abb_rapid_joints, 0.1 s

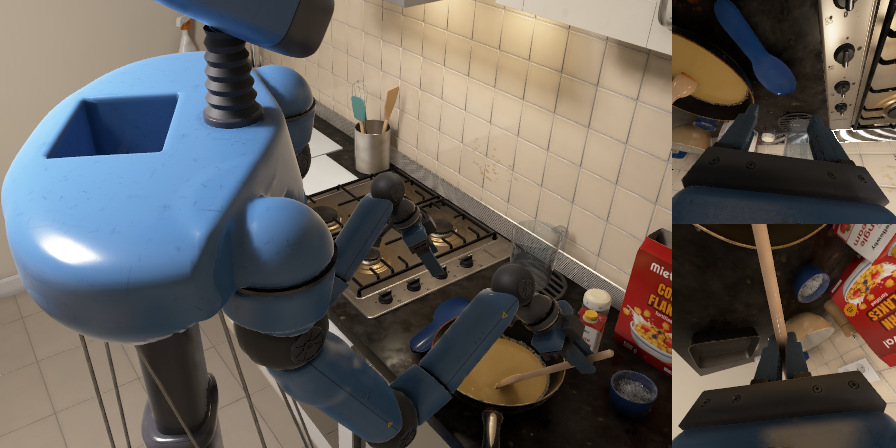R joints -34 24 95 -31 -88 64, 623 14 188, 66 -17 -73, 51 82 27, 12. L joints 38 -2 134 19 -107 -30, 416 386 167, 49 -2 -87, 4 100 0, 70. Torso joints 789. Base. Camera 108 -810 1066, 6 84 -55, 100 -8 -2
T_ROB_R: MoveAbsJ [-34.2,24.3,95.3,-31.0,-88.2,64.0], vmax, fine, tool0;
T_ROB_R: g_MoveTo 12.0;
T_ROB_L: MoveAbsJ [37.9,-2.4,133.8,19.5,-107.0,-30.5], vmax, fine, tool0;
T_ROB_L: g_MoveTo 69.9;
Set_torso [788.9];
Set_base [0.0,0.0,0.0];

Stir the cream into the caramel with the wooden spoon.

T_ROB_R: MoveAbsJ [-39.5,27.4,90.1,-33.5,-88.7,68.9], vmax, fine, tool0;
T_ROB_R: g_MoveTo 0.2;
T_ROB_L: MoveAbsJ [37.9,-2.4,133.9,19.5,-107.0,-30.5], vmax, fine, tool0;
Set_base [-0.1,0.1,0.0];
